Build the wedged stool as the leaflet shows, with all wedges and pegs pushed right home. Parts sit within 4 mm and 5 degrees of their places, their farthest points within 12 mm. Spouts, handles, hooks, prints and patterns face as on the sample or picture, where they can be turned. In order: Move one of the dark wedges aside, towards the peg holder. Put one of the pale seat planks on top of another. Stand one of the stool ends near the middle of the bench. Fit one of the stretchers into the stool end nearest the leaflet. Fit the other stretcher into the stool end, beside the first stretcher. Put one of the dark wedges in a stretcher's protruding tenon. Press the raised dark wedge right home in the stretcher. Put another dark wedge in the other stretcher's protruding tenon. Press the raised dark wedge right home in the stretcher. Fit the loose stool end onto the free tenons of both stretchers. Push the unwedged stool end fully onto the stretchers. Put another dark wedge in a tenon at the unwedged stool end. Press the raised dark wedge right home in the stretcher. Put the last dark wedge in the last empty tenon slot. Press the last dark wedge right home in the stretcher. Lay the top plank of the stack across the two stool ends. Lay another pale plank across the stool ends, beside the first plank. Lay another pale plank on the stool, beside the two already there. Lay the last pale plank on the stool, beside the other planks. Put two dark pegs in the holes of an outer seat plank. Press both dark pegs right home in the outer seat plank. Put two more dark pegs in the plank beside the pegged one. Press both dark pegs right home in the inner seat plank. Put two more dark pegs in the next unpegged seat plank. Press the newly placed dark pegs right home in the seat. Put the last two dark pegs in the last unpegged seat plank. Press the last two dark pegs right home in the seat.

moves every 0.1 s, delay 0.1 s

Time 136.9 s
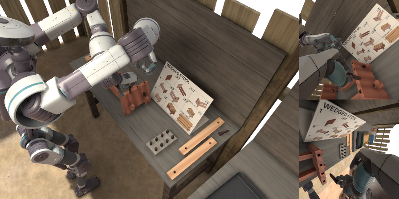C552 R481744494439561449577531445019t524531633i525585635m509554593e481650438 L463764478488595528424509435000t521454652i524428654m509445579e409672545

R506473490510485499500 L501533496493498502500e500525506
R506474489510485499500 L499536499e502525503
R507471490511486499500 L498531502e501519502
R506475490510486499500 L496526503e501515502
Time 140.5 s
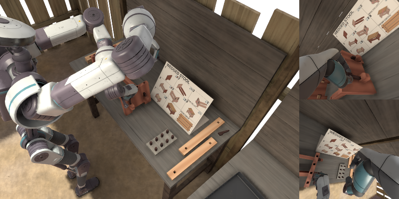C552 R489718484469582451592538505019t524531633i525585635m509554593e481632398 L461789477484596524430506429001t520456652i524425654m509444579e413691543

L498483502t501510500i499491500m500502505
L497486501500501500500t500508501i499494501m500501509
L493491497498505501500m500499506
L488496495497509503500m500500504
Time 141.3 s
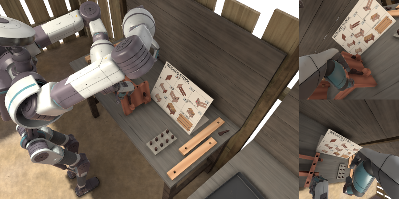C552 R489718484469582451592538505019t524531633i525585635m509554593e481632398 L455782475483596523421500439016t521467653i523416655m509446590e410684547

R501500500
hold
hold
hold
L500502499
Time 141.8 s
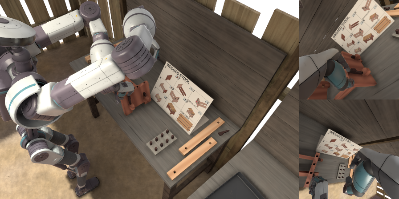C552 R489718484469581451592538505019t524531633i525585635m509554593e481632398 L455782475482596523421500439016t521467653i523416655m509446593e409684547

L500505499
L500508499500501500500
L500509500
L499511500
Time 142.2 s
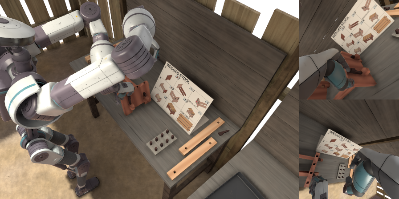C552 R489718484469582451592538505019t524531633i525585635m509554593e481632398 L455783475483596523420500439016t521467653i523416655m509446593e410685547

L499512500
L499512500
L499512501
L499513501
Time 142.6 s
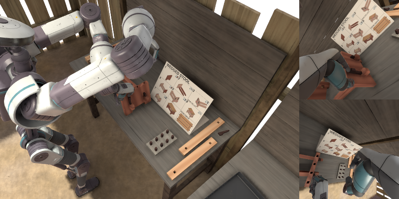C552 R489718484469582451592538505019t524531633i525585635m509554593e481632398 L455784475484596524420502440015t521467653i523417655m509446593e410686547

L498513501
L498514501
L498514501
L498514501
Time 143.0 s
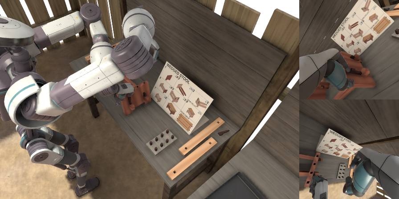C552 R489718484469581451592538505019t524531633i525585635m509554593e481632398 L455785475485596524420503440016t521467653i523417655m509446593e410687546

L498514502
L498515502
L497515502
L497515502
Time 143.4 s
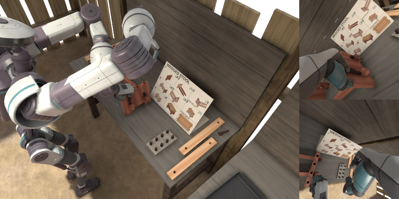C552 R489718484469582451592538505019t524531633i525585635m509554593e481632398 L456786475485596524420503440016t521467653i523417655m509446593e410687546

L497515502
hold
L497514502
hold
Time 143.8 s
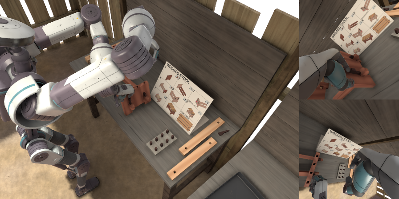C552 R489718484469582451592538505019t524531633i525585635m509554593e481632398 L455786475486596524420503440016t521467653i523417655m509446593e410688546

hold
hold
L498515502
L498518501
L498521501
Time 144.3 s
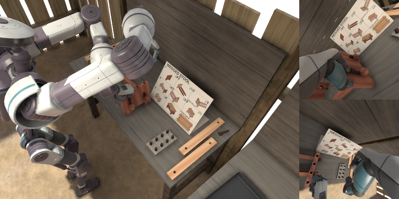C552 R489718484469582451592538505019t524531633i525585635m509554593e481632398 L456787475486596524420503440016t521467653i523417655m509446593e410688546

L498523500e501511499
L498524500
L498524500
L498525500
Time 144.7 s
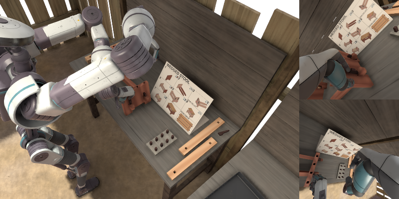C552 R489718484469582451592538505019t524531633i525585635m509554593e481631398 L456791474486596524420503440016t521467653i523417655m509446593e411690545

L498525500
L498525500
L498525501
L497523502
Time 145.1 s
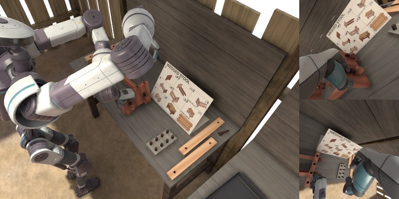C552 R489718484469582451592538505019t524531633i525585635m509554593e481632398 L456796473486596525420504440015t521467653i523417655m509446593e412694544

L496522502
L496522502497500504500
hold
hold
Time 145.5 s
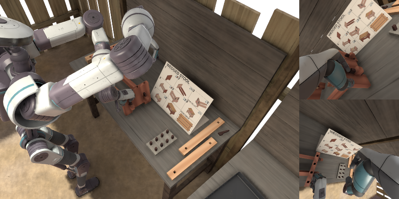C552 R488718483469582451592538505019t524531633i525585635m509554593e481632398 L456796473488596525420505440015t521467653i523417654m509446593e413695543

hold
hold
Rt500497505i499505507m499500505
Rt500486515i499519517m499503525
Rt500471519i502534517m498529549
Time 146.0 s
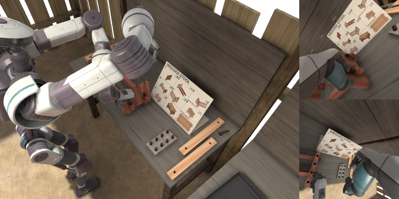C552 R488718483469582451592538505023t524529637i525590641m508554597e481632398 L456796473488596525420506440015t521467653i523417654m509446593e413695543

Rt499464512i504532509m497566551
Rt498471503i505522500m499562531 Li500499502
Rt497485499i503509499m500543509
Rm500519501 Li500498502
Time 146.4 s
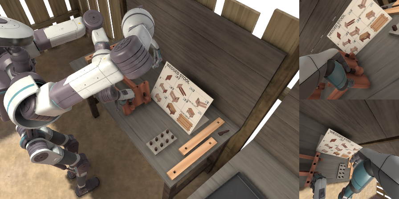C552 R488718483469582451592538505113t523489653i529628654m506617654e481632398 L457796473488596525420506440015t521467653i523417655m509446593e413695543

hold
hold
L497519502e499507502
L498515502498500505500
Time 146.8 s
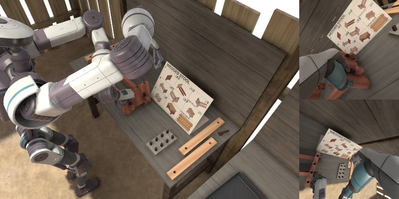C552 R488718483469582451592538505119t521487652i529630654m506630655e481632398 L456796473488596525420506440015t521467653i523417655m509446593e413695543

L499506502498500503500
L500495500498500502500i500498500
L503479498499500501500e498486501
L504465495500500500500i500500499e499476499
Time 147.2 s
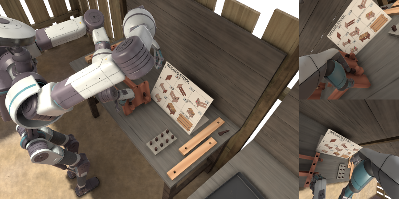C552 R489718484469582451592538505119t521487652i529630654m506630655e481632398 L457794473488596525420505440016t521467653i523416656m509446593e413694544

L503463493500500500500i500501499e499476498
L503469493e499481498
L504478495
L503487497
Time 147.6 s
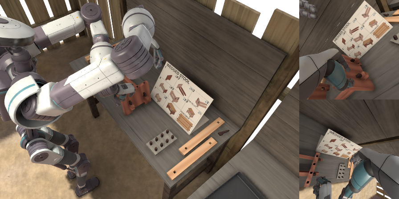C552 R489717484469582451592538505119t521487652i529630654m506630655e481631398 L458778471489596525420506440016t521467653i523417655m509446593e412684543

L501496499
hold
hold
hold
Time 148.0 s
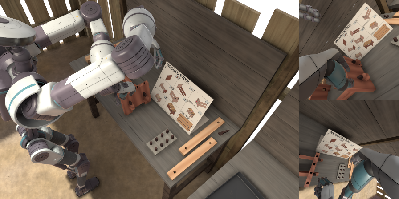C552 R489718484469582451592538505119t521487652i529630654m506630655e481631398 L459776470488596525420506440016t521467653i523417655m509446593e412682543

hold
hold
hold
L500503500
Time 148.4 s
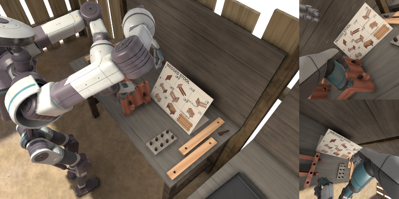C552 R489718484469582451592538505119t521487652i529630654m506630655e481631398 L459776470488596525420506440016t521467653i523417655m509446593e412682543

L500503500
hold
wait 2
Lt500505501i500493502m499500505
Lt500519503i500479503m498494527
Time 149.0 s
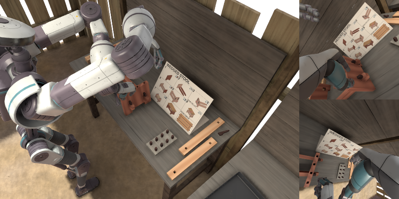C552 R489718484469582451592538505119t521487652i529630654m506630655e481632398 L459777470488596525420506440016t521467653i523417655m509446593e412682543

Lt500534501i503466501m497465552
Lt500538497i504467497m498435551
Lt501527496i503477495m499441529
Li505488497m499459507
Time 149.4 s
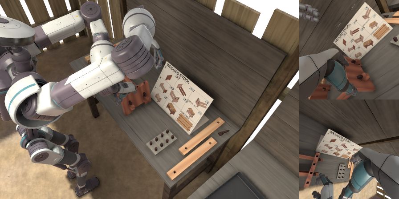C552 R489718484469582451592538505119t521487652i529630654m506630655e481632398 L459777470488596525420506440083t521500655i525382656m506411647e412682543

Lt500505499m500482500
Li502499500
Rt500501501i500498501m500498500 L500501501t500499501i500505502m500503500
Rt500504501i500495501m500495499 L498500505500498500500t500495501i500509501m500508500
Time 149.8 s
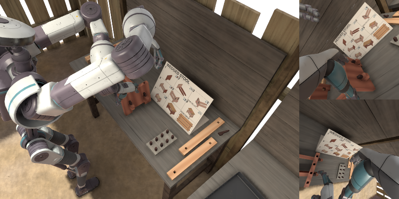C552 R489718484469582451592538505119t521487652i529630654m506630655e481632398 L459777470488596525420505440119t521514652i530370653m506371654e412682543

Rt500508501i500492501m500492500 L495499512499495500500t500492501i500511501m500510500
Rt500510501i501491500m500490500 L491499523498491501500t500490501i500510499m500510500
Rt501511501i501491500m500490500 L487500533498488501500t500489501i500509500m500510500e482501525
Ri500491500m500490500 L483500542498485501500i500509500m500511500e476500530
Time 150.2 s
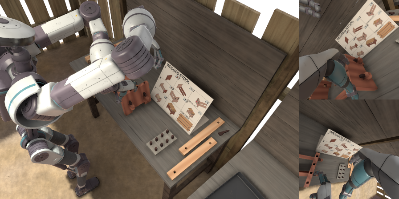C552 R489718484469582451592538505107t521494653i530620655m506622655e481632398 L457776475486596523425504434104t522507653i530383655m506382654e409683547

Ri500490500m500490500 L481499548497482502500i500510500m500511500e471501534
Rt500502498i500490500m500489500 L480499550497481502500t500498498i500510500m500511500e468499535
R500502500t499506499i500490500m500489500 L480501550497481502500t500495499i500511500m500511500e469485529
R499503501500502499500t499509500i500490500m500489500 L480500550497481502500t500492500i500511500m500511500e468482526
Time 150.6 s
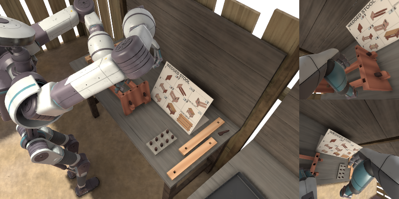C552 R489718484469582451592538505085t522502654i530607655m506608654e481632398 L449776494480597514443500418081t522497654i530396655m506396654e397683561

R498507501499504499500t500510500i500489500m500489500 L481499549497481502500t500490500i500511500m500510500e464491528
R496516502497507498500t500511500i500489500m500489500 L480501549497481502500t500489500i500505500m500505500e462502530
R494521505496511497500t500510500i500495500m500495500e499501522 L480500551497482502500t500489500i500504500m500504500e460502528
R492528506494514497500t500510500i500496500m500496500 L479501551497482502500t500489500e459503527
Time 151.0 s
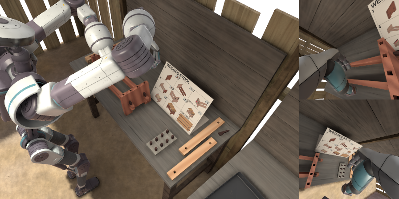C552 R488721484468581452593536499059t521514653i530593655m506593655e481632401 L440776515475597503469495405057t522486653i530409655m506408655e382679573

R491529506494515496500t500499500m500499500 L480499551498481502500t499500500m500501500e459502524
R491533505494516496500t500501499i500495499m500497499 L480500550498481502500t500488498i500510498m500505499e460503521
R491532505494517495500t500501500i500499500m500499500 L480499550498481501500t500499500i500501500m500501500e458502519
R491533505494517495500t500506500 L479501550497481502500t500496500i500498500e459503517
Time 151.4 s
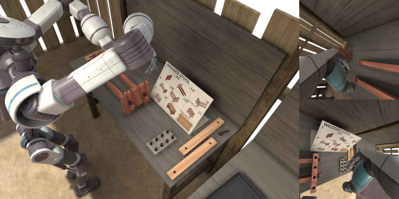C552 R484733487461579453592530475049t521519653i530589655m506590654e481635413 L431776536474596491496490401045t521477653i530413654m506411654e363680584

R491533505494516495500t500506500 L479501550497482502500e460504515
R491533506494516496500t500503500i500499500m500499500 L479501550497482502500m500499500e461504513
R491532506494517496500t500502500i500501500m499500500 L479500550497481502500e463503511
R491532505494517496500i500501500m500501500 L479500550497481502500e465504509
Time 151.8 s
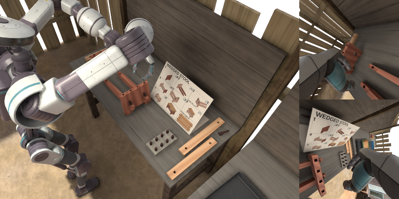C552 R480748489455578457584521450043t521525653i530589655m506589654e481642427 L422776557476595479524485404042t521474653i530411654m506411654e345682591

R490533504494517496500m500501500 L479501549498482501500e467505508
R490532505494517495500 L480501548498483501500e471504506
R490532505494516495500 L480503544498483502500e476505504
R491531505494515496500 L484504536498486501500e483504502
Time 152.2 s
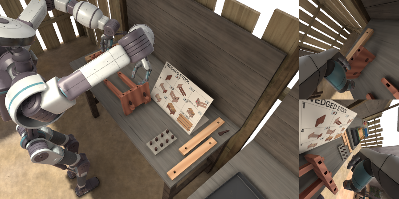C552 R476762491450578462570510429043t522526653i530589655m506590654e481651438 L413776577481593468550481415042t521474653i530411654m506411654e331684594

R492531504495515497500 L489507526499490501500
R494530502496512497500 L494509515500495501500
R497523502497508498500e505524506 L498506506500498500500
R498515501498505499500e506521501 L500502501
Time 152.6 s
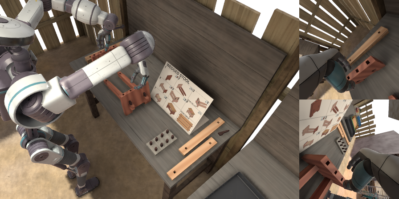C552 R472775493447578467553500415043t522526653i530589655m506590654e481662446 L408779589485592463563480425042t521474653i530411654m506411654e325686595

R498510500e507517496
R499504500
hold
hold
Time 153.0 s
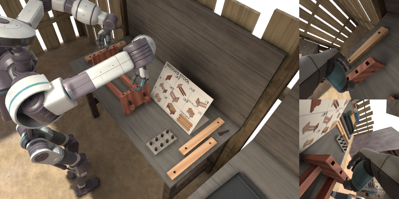C552 R471779494446578468549498413043t522526653i530589655m506590654e483669446 L408779589486592463563480425042t521474653i530411654m506411654e325687595

hold
hold
hold
L500499500
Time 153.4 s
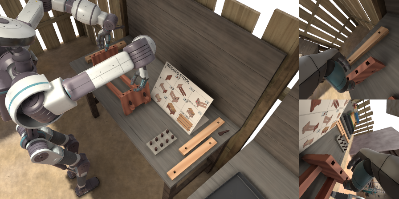C552 R471779494446578468550498413043t522526653i530589655m506590654e483669445 L408780589486592463563480425042t521474653i530411654m506411654e325687595

L500498500
hold
hold
hold
L500503500
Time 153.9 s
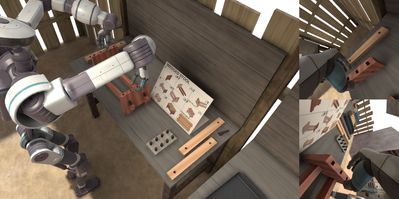C552 R471779494446578468550498413043t522526653i530589655m506590654e483669445 L408779589486592464563480425042t521474653i530411654m506411654e325686595

L500507500
L500512500500500501500
L500515500
L500517500
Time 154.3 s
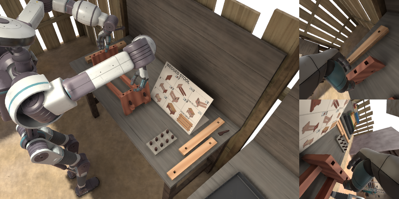C552 R471779494446578468550498413043t522526653i530589655m506590654e483669445 L408783589485592463563480425042t521474653i530411654m506411654e326688595

L500517501e505505499
L500514501
L500508500
L499505499
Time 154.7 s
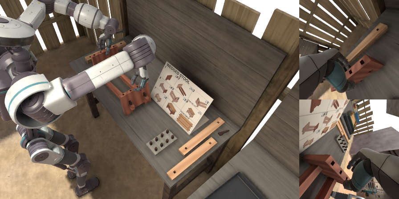C552 R471779494446578468550498413043t522526653i530589655m506590654e483668446 L408789590485592463563480425042t521474653i530411654m506411654e328690595

hold
Lt500499500i500501500m500501500
Lt500495500i500504500m500505500
L500501500t500492500i500508500m500508500
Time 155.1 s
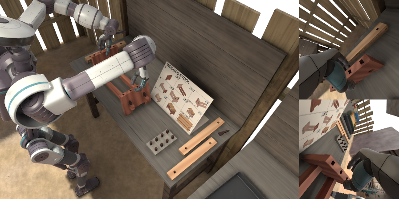C552 R471779494446578468550498413043t522526653i530589655m506590654e483668446 L408789589485592463563480425041t521473653i530412654m506411654e328691595

Lt500490500i500510500m500510500
Lm500506500
Lt501489497i500506498m500503498
Lt503470489i500517493m500509496
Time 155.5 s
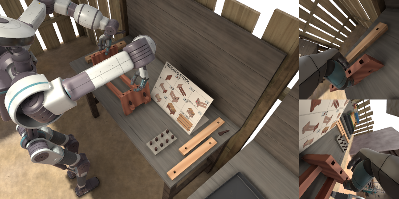C552 R471779494446578468550498413043t522526653i530589655m506590654e483668446 L408790590485592463563481425024t521465654i530420655m506420655e328691595

Lt506454478i500529487m501515493
Lt506453477i499531486m501517493
Lt506453476i498533485m501519492
hold
